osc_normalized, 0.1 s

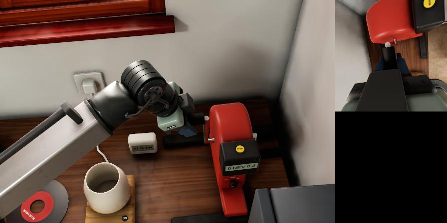R 932 513 262, 37 21 -91, 5 -98 -21, 33. Camera 912 -14 972, -3 62 -78, 100 -4 -7

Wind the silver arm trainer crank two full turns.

[-0.003, 0.078, -0.020, 0.000, 0.000, 0.000, 0.40]
